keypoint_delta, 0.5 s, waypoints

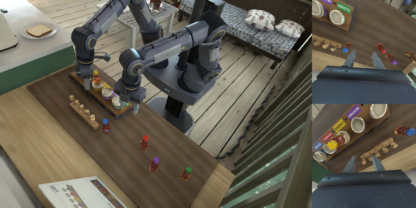R -239 622 627, -10 99 -3, 33 1 -95, 50. L -32 595 477, -2 100 -4, 91 0 -42, 50. Base. Camera 1577, 10 75 65, 99 -13 0

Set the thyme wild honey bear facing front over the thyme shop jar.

R589514377499500500500499500 L590546374514499545501500468 B500500500
